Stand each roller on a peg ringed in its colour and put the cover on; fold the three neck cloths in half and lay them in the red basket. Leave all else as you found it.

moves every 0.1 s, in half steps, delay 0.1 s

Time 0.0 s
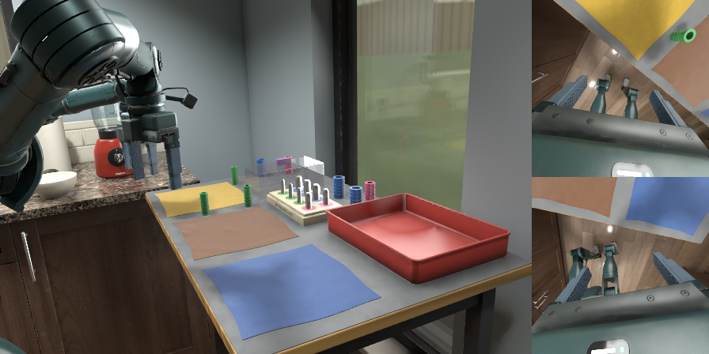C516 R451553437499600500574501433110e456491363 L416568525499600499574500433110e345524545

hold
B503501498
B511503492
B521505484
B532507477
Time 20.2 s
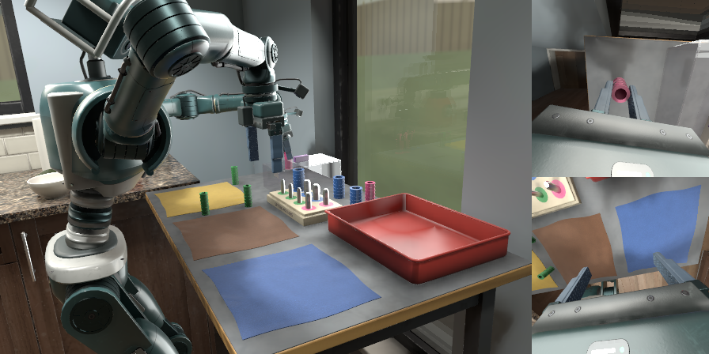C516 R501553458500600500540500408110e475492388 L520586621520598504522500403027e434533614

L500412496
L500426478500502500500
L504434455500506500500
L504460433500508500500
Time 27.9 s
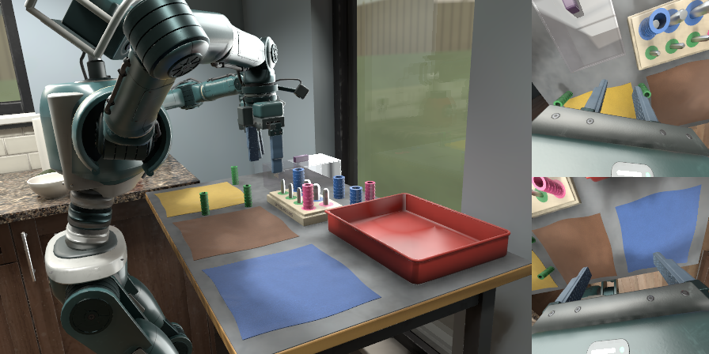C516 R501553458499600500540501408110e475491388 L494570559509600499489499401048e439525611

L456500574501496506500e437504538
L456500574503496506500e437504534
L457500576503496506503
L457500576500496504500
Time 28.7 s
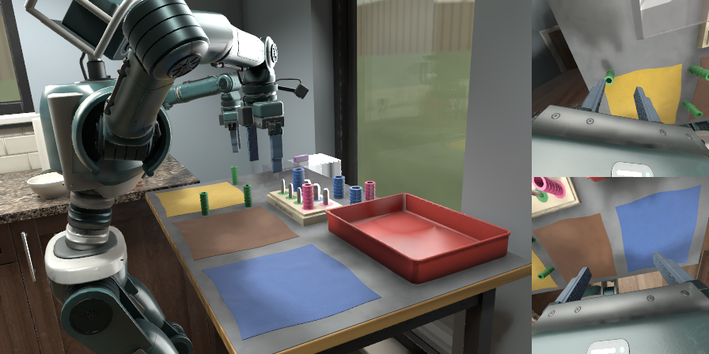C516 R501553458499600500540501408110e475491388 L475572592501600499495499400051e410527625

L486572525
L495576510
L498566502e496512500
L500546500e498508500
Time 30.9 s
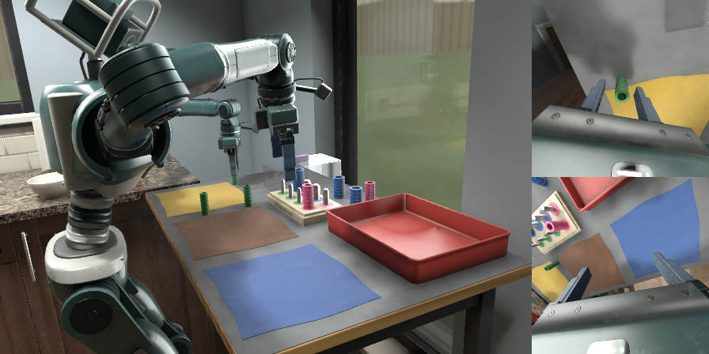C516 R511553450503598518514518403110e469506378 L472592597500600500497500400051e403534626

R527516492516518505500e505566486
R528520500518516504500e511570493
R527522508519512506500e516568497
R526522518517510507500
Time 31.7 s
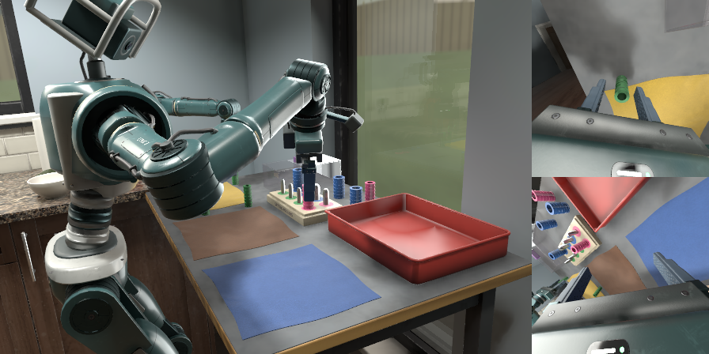C516 R523561456499591541496541409110e477535378 L472593596500600500497500400051e403534626

R520510569504494504500e559538551
R516506573500492500500e559520555
R513500577496490498500e562508563
R511496577494488497500e560494565
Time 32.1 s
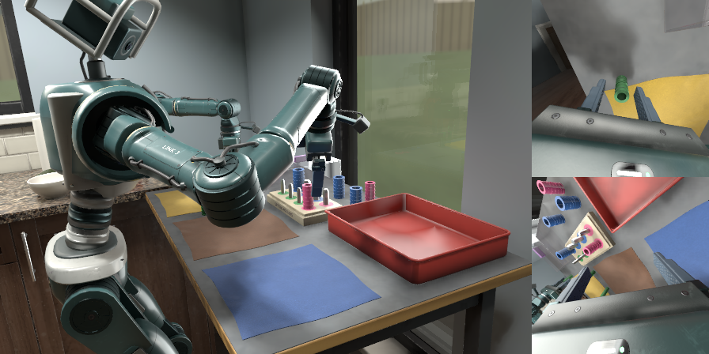C516 R527563471495591542500542409110e490543389 L472592596500600500497500400051e403534626

R509492576491488493500e556482567
R508488572487488489500e550472564
R506484566485490487500e546464568
R505482560485492485500e538460563
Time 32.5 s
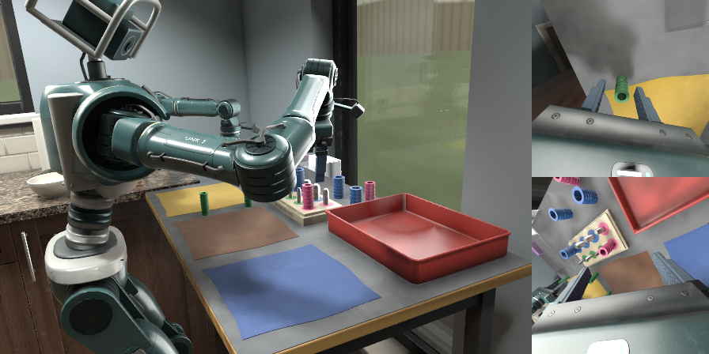C516 R529561488497594533511534406110e503539403 L472592597500600500497500400051e403534626

R505480554485492485500e531454559
R506480548484494483500e525452556 Le500500500
R505480540482496481500e519452553
R505478534484496483500e512450545
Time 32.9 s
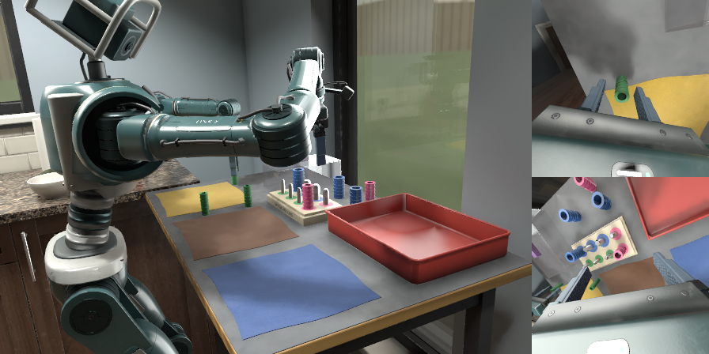C516 R530557499507597521519519404110e510530417 L472592597500600500497500400051e403534626

R506478528486496483500e507454538
R508480521486498483500e505462536
R508484517489500485500e503468530
R505486514491500489500e500470522
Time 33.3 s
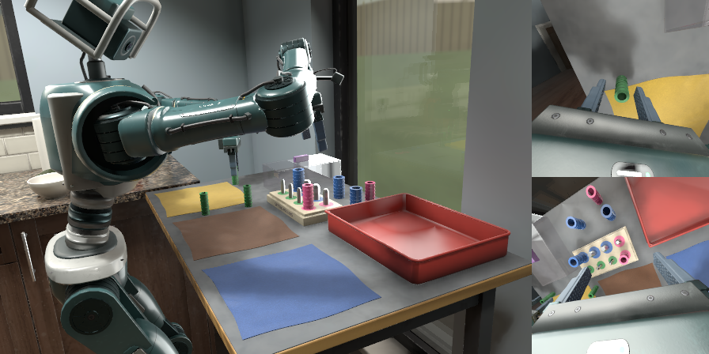C516 R532552505519598510522506403110e512520426 L472592597500600500497500400051e403534626

R505488510493500493500
R503492506495500494500
R502496502
R500498500500500498500
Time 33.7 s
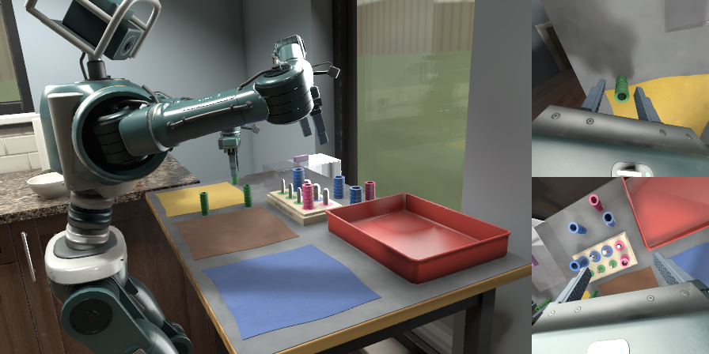C516 R532550507525597506523500403110e512515430 L472592597500600500497500400051e403534626

hold
R500500500
hold
R502502504500500500497
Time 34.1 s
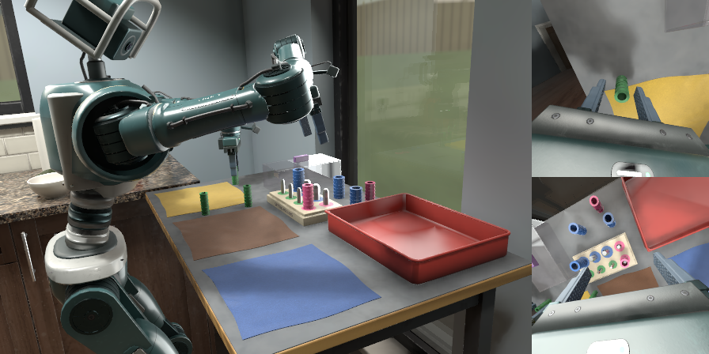C516 R533550507525597506522500403110e512515430 L472592597500600500497500400051e403534626

R507506511
R512514525500500500489
R524522544
R533530559500500500491
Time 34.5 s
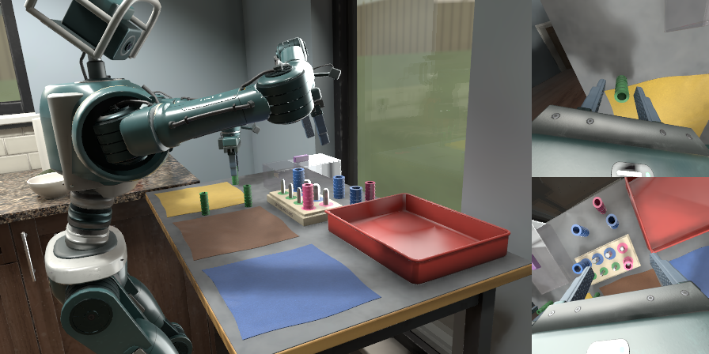C516 R535552511525597506522500403098e513515433 L472592596500600500497500400051e403534626

R536534569
R538536571500500500491
R538536571
R538536569500500500491
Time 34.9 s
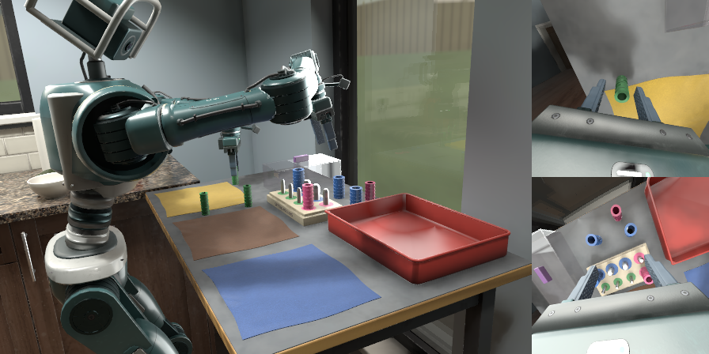C516 R543559525525597505522500403081e514518448 L472592597500600500497500400051e403534626

R538536569
R538540567502500498493
R533552559
R526562548
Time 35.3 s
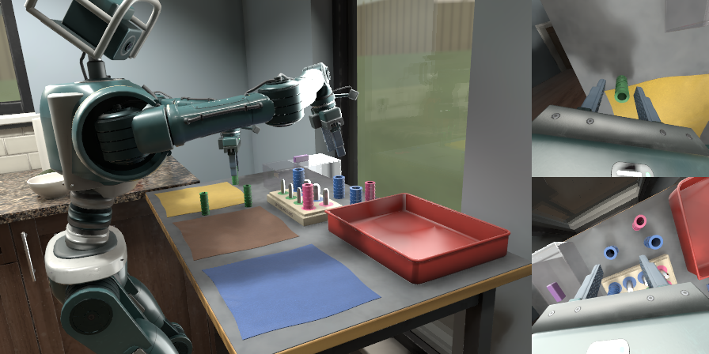C516 R551568540525597505522500402065e512522465 L472592597500600500497500400051e403534626

R517576531
R509580515
R505576506
R502562502
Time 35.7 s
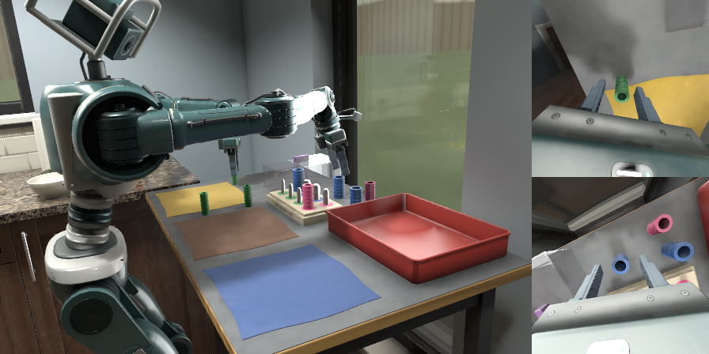C516 R554584546525597506522500403065e509529474 L472592597500600500497500400051e403534626

R500542500
R500524500
R500510500
hold
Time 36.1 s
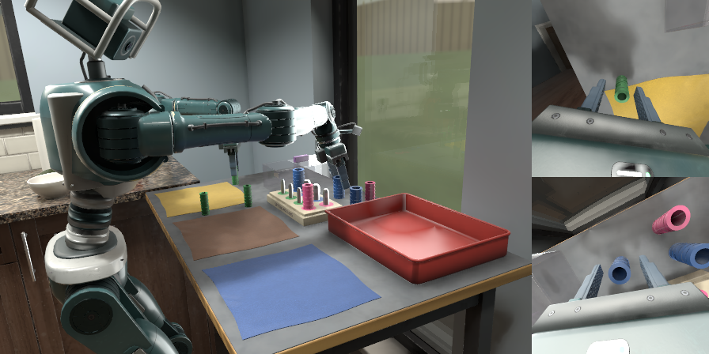C516 R554593546525597506522500403065e508534475 L472592597500600500497500400051e403534626

R500500500
hold
R498500500500500500497
R496498500
R494496501500500500497
hold
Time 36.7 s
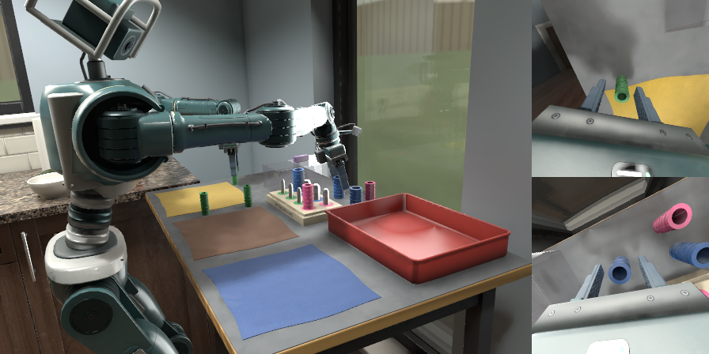C516 R554593546525597506522500403062e509535475 L472592597500600500497500400051e403534626

R498498500500500500497
R500500500
R502500500500500500497
hold
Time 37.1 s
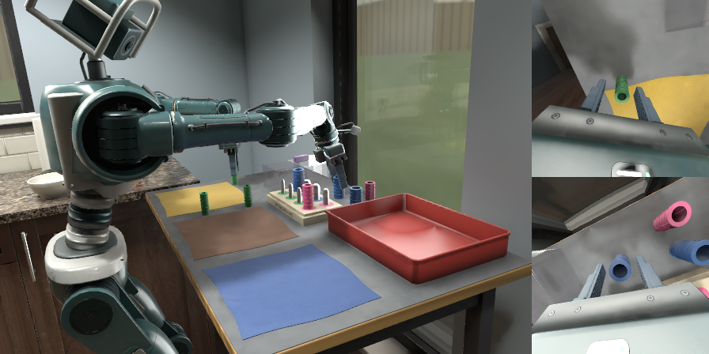C516 R553592546526596506522500403056e509534474 L472592597500600500497500400051e403534626

R500500500500500500497
hold
R500500500500500500497
R500500500
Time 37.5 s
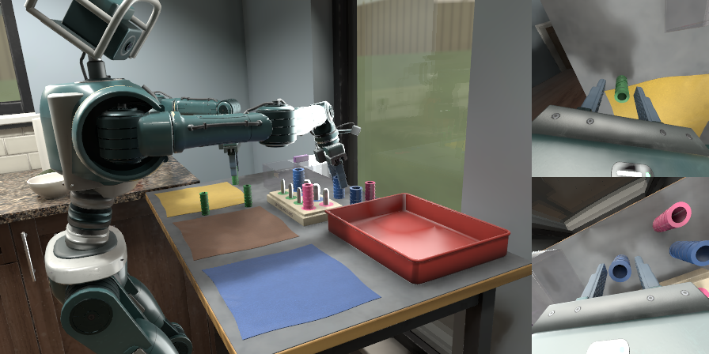C516 R554592546526596506522500403050e509534475 L472592597500600500497500400051e403534626

R500500500500500500497
hold
R500500500500500500497
hold
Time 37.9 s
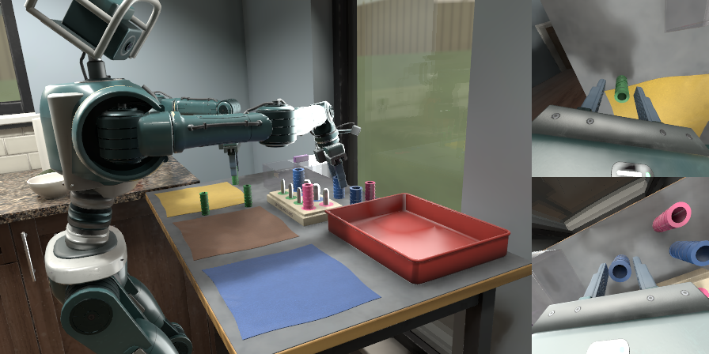C516 R554592546526596506522500403044e509534475 L472592597500600500497500400051e403534626

R500500500500500500497
hold
R500500500500500500497
hold
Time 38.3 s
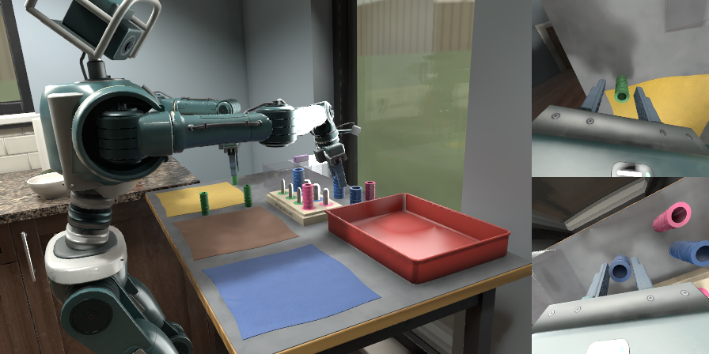C516 R554592546526596506522500403038e509534475 L472592597500600500497500400051e403534626

R500500500500500500497
hold
R500500500500500500497
hold
R500500500500500500497
R500500500500500500497
R500500500500500500497
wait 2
R500490500
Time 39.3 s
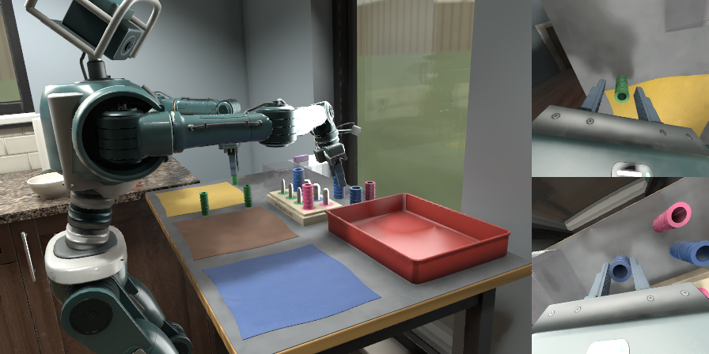C516 R554592546526596506522500403033e509534475 L472592597500600500497500400051e403534626

R500474500
R500452500
R500436500
R498426500
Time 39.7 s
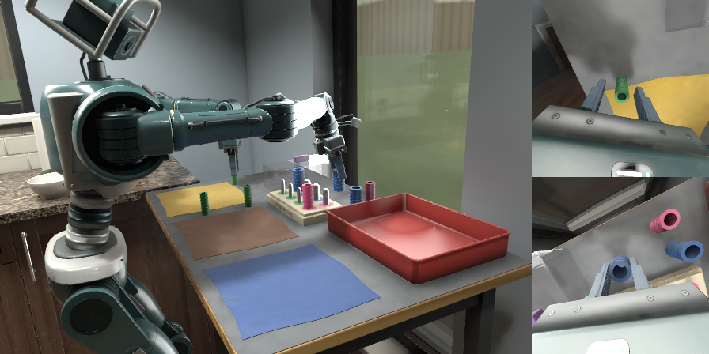C516 R554585546526596506522500403033e509531474 L472592597500600500497500400051e403534626

R494426497500502502500
R481434490500512502500
R466448481500520500500
R458470476498524498500
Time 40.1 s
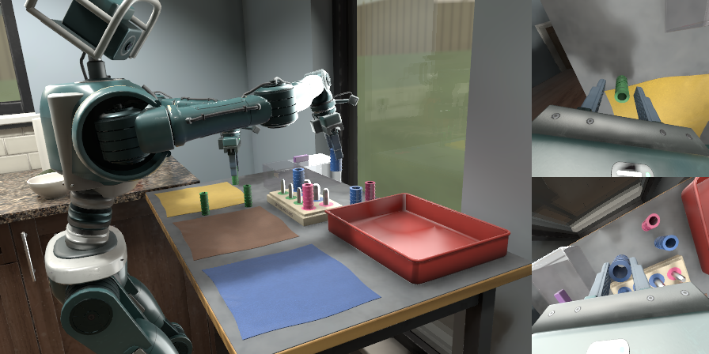C516 R551570545525597505516500401033e509524473 L472592597500600500497500400051e403534626

R458486474498526500500
R458496474500528500500
R456500474500528500500
R454502474500526500500
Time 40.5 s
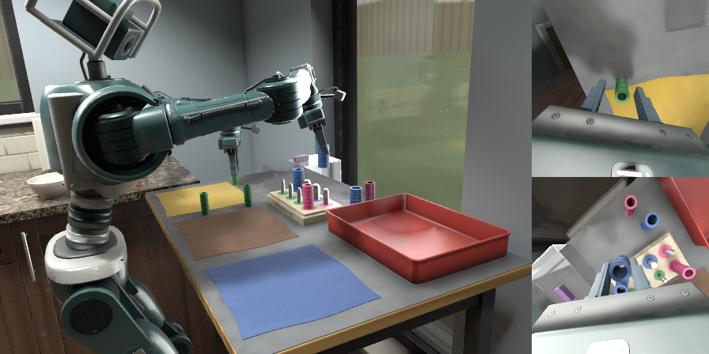C516 R541567539526596499496500400033e511521467 L472592597500600500497500400051e403534626

R456502476500526502500
R462510477500524502500
R466518483500520500500
R479522488498512500500
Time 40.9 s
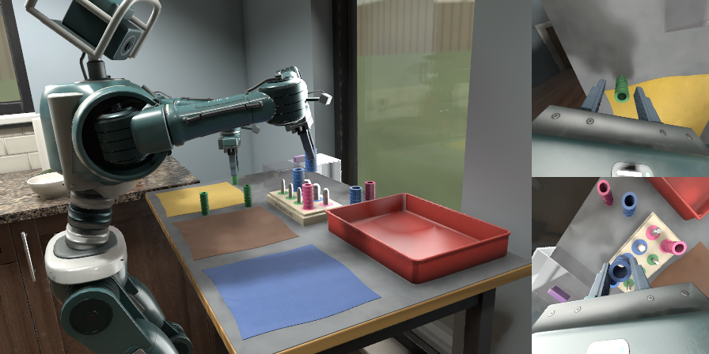C516 R532568534526597495478501402033e512521462 L472592597500600500497500400051e403534626

R492520497
R498512500
hold
hold
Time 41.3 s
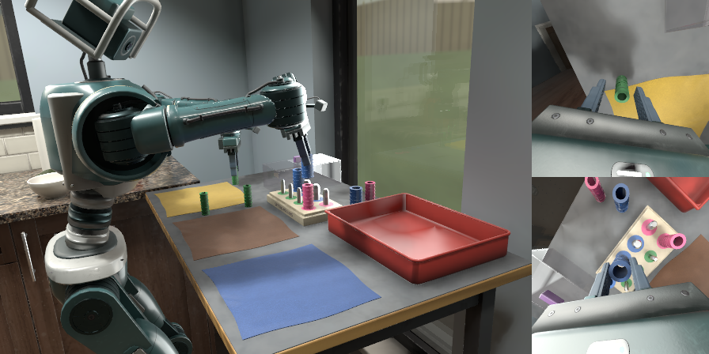C516 R530572533525597493474500403033e513522461 L472592597500600500497500400051e403534626

R500504498
R498508498
R498508498
R500508500500502500500
R500512500
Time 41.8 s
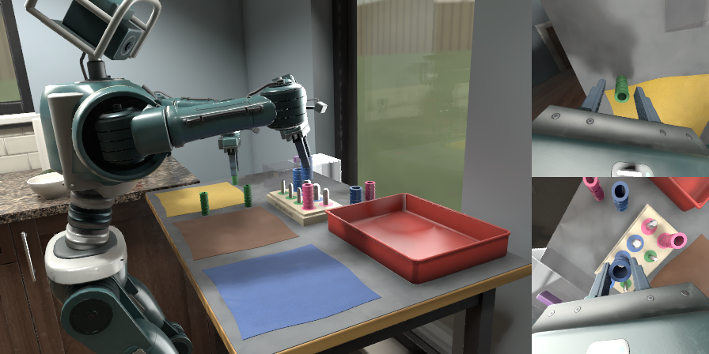C516 R529573532525597493475500403033e513523461 L472592597500600500497500400051e403534626

R500518500
R500522500
R500526500
R500528500
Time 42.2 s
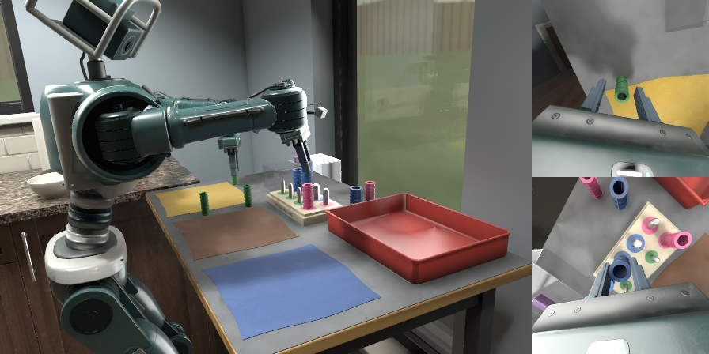C516 R529577532525597493474500403033e513525461 L472592597500600500497500400051e403534626

R500526500
R500524500
R500520500
R500514500
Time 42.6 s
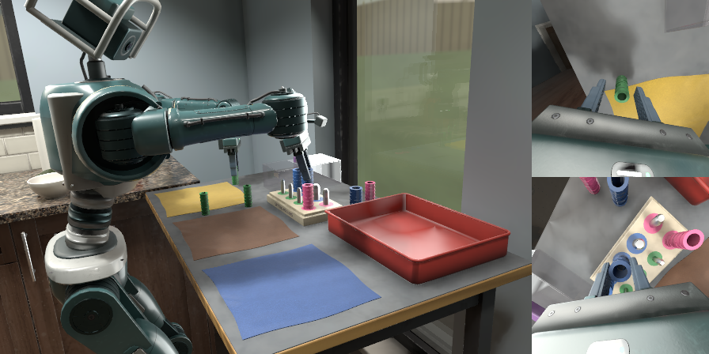C516 R529583532525597493474500404033e513528461 L472592597500600500497500400051e403534626

R500508500
R500504500
hold
hold
R500502500500500500509
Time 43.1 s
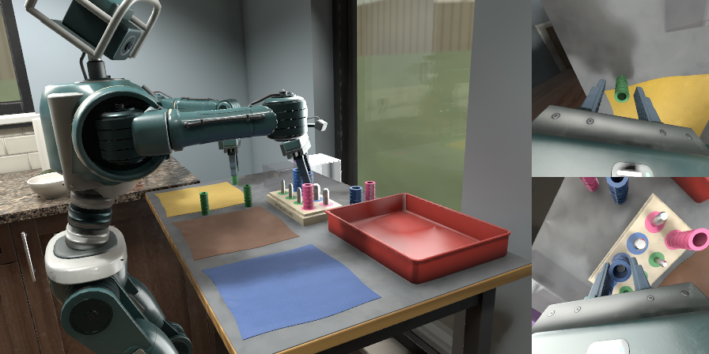C516 R529585532525597493474500403033e513529461 L472592597500600500497500400051e403534626

hold
hold
hold
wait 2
R500488500
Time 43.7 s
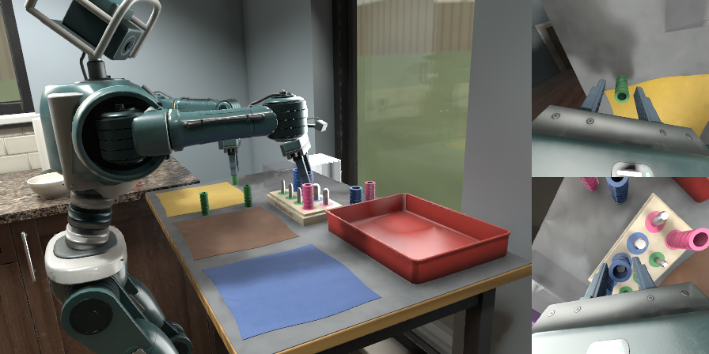C516 R529585532525597493474500403042e513529461 L472592597500600500497500400051e403534626

R500472500
R504452498500498500500
R510438495500494502505
R531448485500486502500
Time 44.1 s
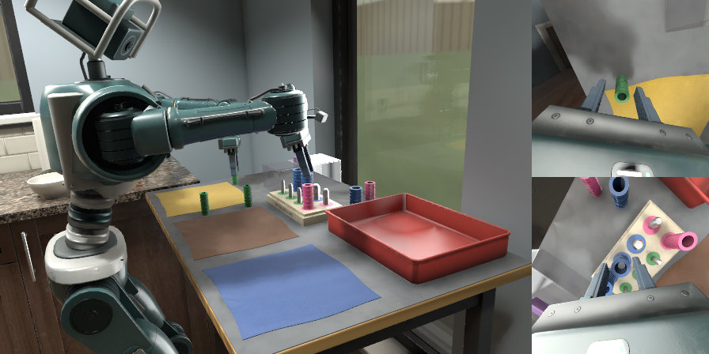C516 R530577532525597493475500403042e513526461 L472592597500600500497500400051e403534626

R552470475500478502507
R564488470500474504500
R566498470500474504505
R566502470500472502500
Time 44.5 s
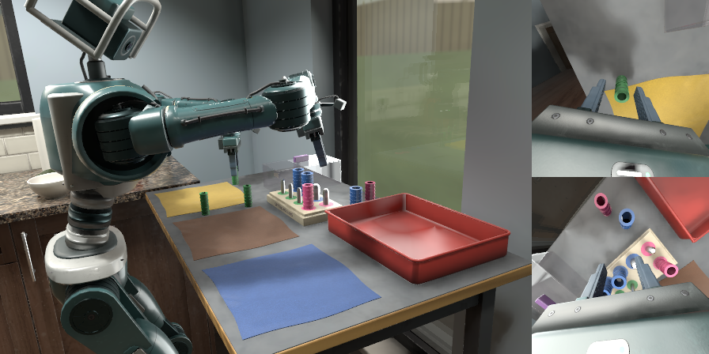C516 R541571527523597498491500400054e514523455 L472592596500600500497500400051e403534626

R563504468500472502504
R561516468500474504500
R558532473500474504500
R542552480500482502500
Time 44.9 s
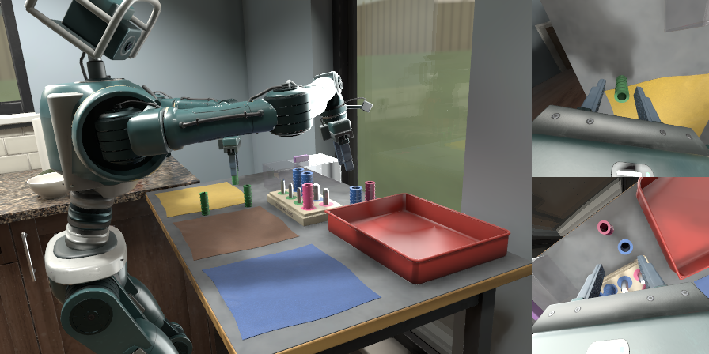C516 R555574520521598502512500401059e515524450 L472592596500600500497500400051e403534626

R523568490500490500500
R510570497
R502562500
R500544500
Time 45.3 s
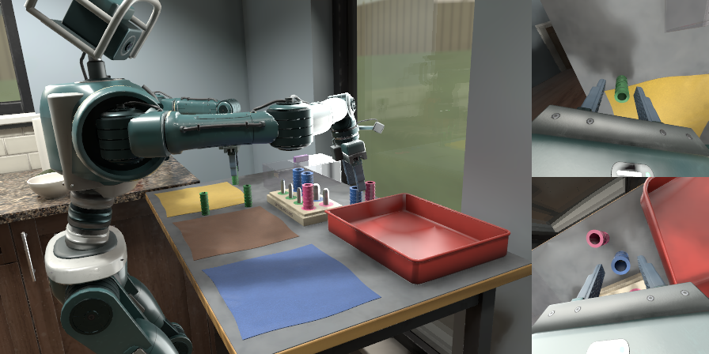C516 R560588518520598504519500402059e515531449 L472592597500600500497500400051e403534626

R500526500
R500510500
R500504500
hold
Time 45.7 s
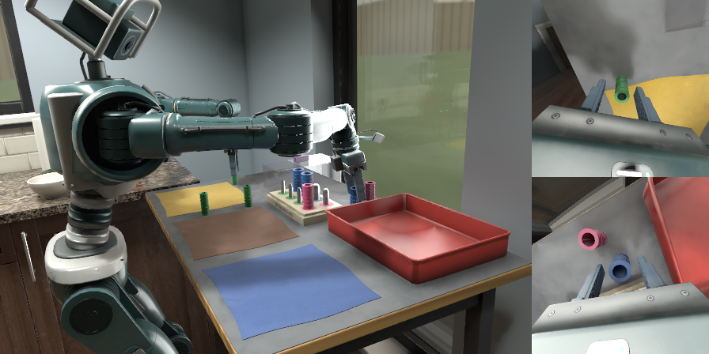C516 R560593518520598504519500402059e515534449 L472592597500600500497500400051e403534626

hold
R500500500500500500497
hold
R500500500500500500497
R500500500500500500497
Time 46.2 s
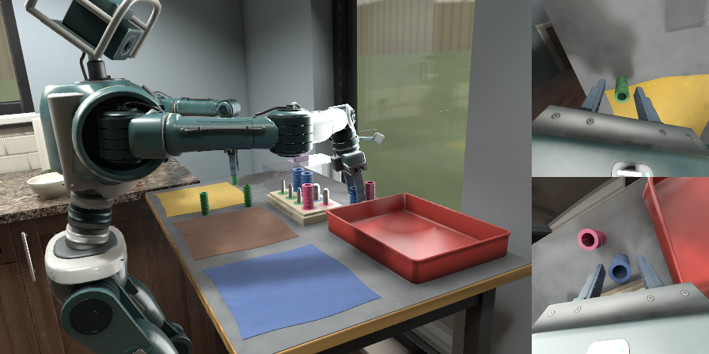C516 R560593518520598504519500402056e515534449 L472592597500600500497500400051e403534626

R500498500500500500497
R500498500500500500497
R500500500500500500497
R500500500500500500497
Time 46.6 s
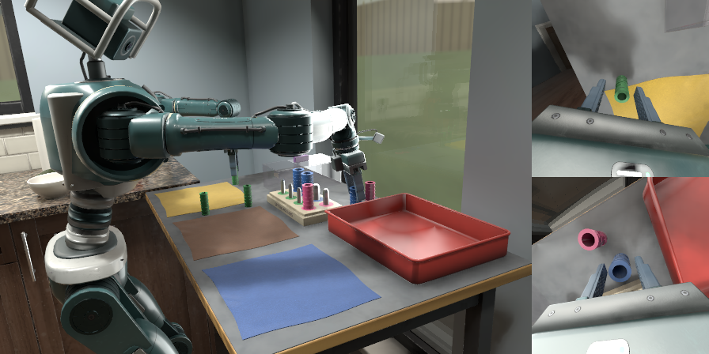C516 R560593518520598504519500402050e515534449 L472592597500600500497500400051e403534626

R500500500500500500497
R500500500500500500497
R500500500500500500497
R500500500500500500497
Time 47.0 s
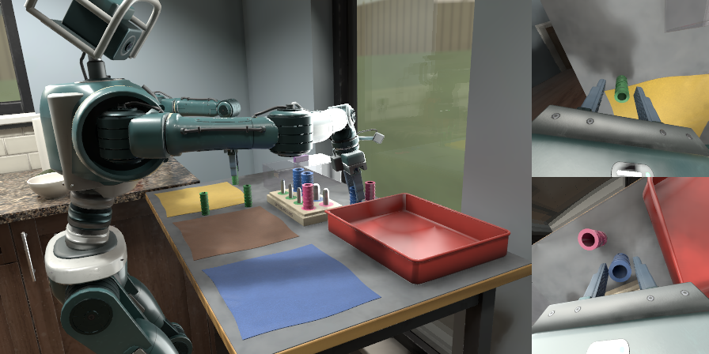C516 R560593518520598504519500402044e515534449 L472592597500600500497500400051e403534626

R500500500500500500497
R500500500500500500497
R500500500500500500497
R500500500500500500497
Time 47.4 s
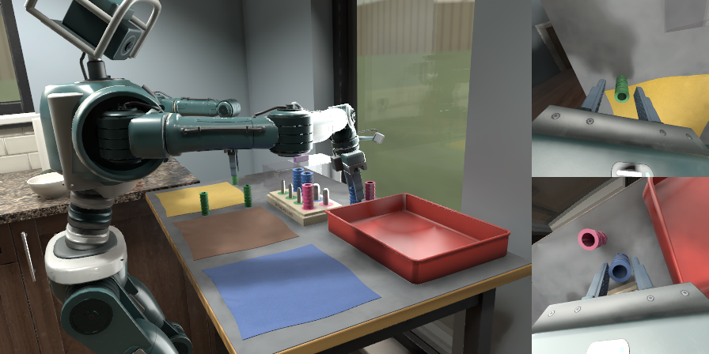C516 R560593518520598504519500402038e515534449 L472592597500600500497500400051e403534626

R500500500500500500497
R500500500500500500497
R500500500500500500497
hold
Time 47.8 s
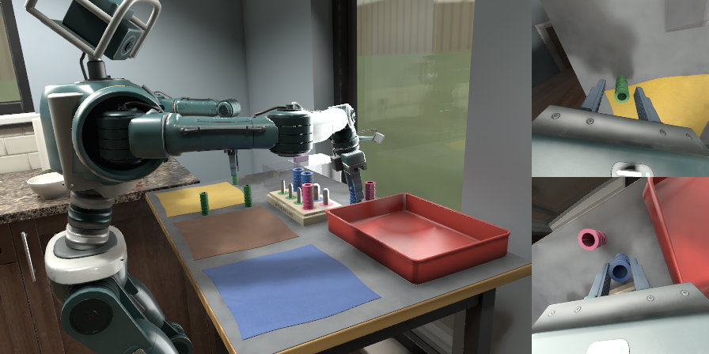C516 R560593518520598504519500402033e515534449 L472592597500600500497500400051e403534626

R500500500500500500497
R500500500500500500497
R500500500500500500497
hold
R500500500500500500497
R500498500
R500488500
R500472500
R500448500
R498428500
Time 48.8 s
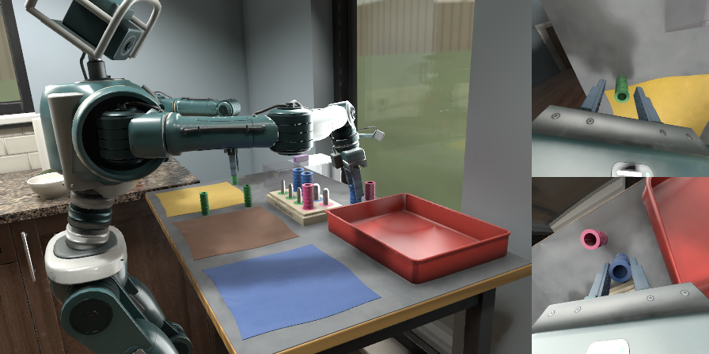C516 R560590518520598504519500402033e515533449 L472592597500600500497500400051e403534626

R494418501500502500500
R486418501500506500500
R468436503500516500500
R450458506500524500500
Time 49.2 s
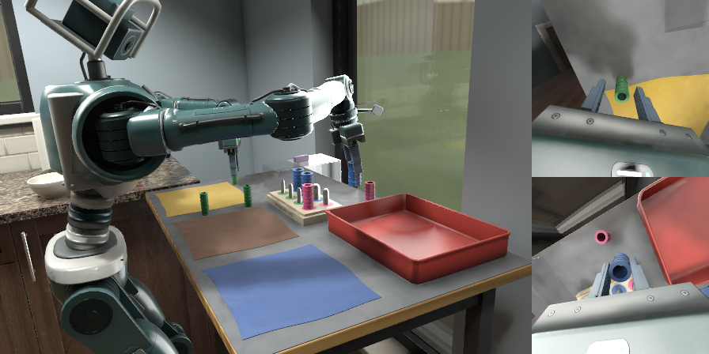C516 R559573518520598504517500401033e515525449 L472592597500600500497500400051e403534626

R442478507500528500500
R440492507498530500500
R440500507498530500500
R440502507500530500500
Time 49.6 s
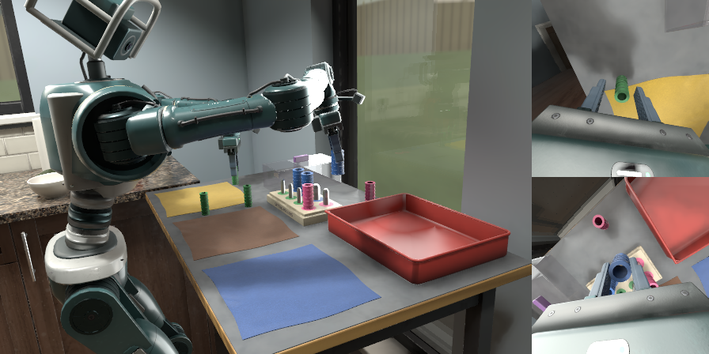C516 R547567520521598499496500400033e514521448 L472592597500600500497500400051e403534626

R448510505500528500500
R456518506500522502500
R474524504500512502500
R490522501
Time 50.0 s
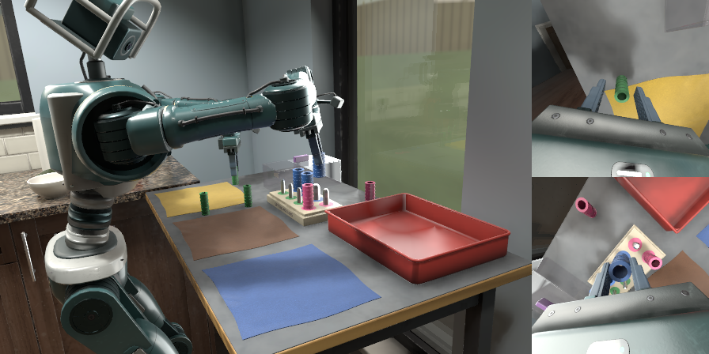C516 R535569521520598495476500403033e514522449 L472592597500600500497500400051e403534626

R498514500500502500500
hold
hold
hold
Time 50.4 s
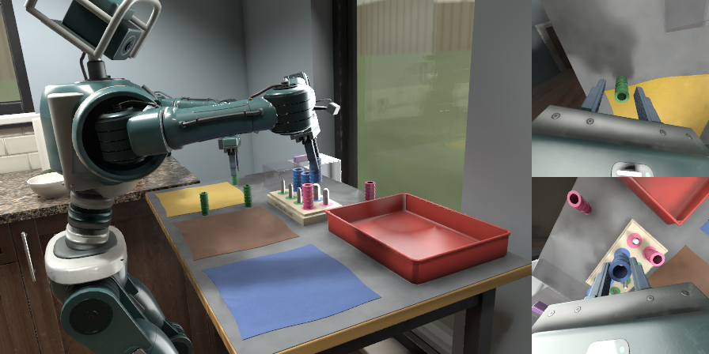C516 R534572521520598494474500403033e514523449 L472592597500600500497500400051e403534626

R500504500
R500508500
R500508500
R500508500
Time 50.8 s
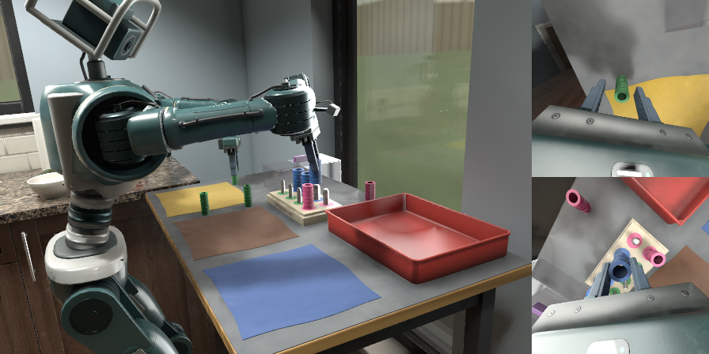C516 R534573521520598494474500403033e515524449 L472592597500600500497500400051e403534626

R500512500
R500518500
R500522500
R500526500
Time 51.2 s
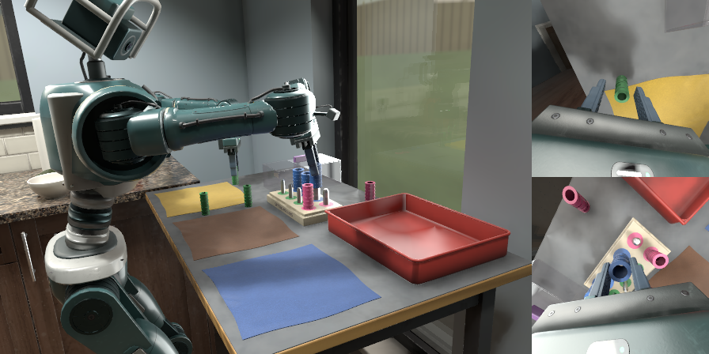C516 R534576521520598494474500403033e515525449 L472592597500600500497500400051e403534626

R500526500
R500526500
R500524500
R500522500
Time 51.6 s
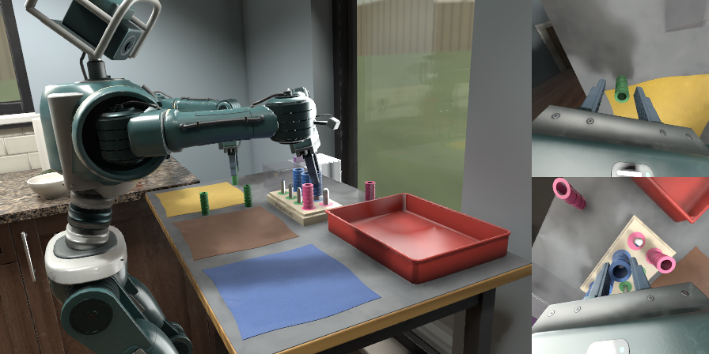C516 R534582521520598495474500403033e515528449 L472592597500600500497500400051e403534626

R500514500
R500508500
hold
hold
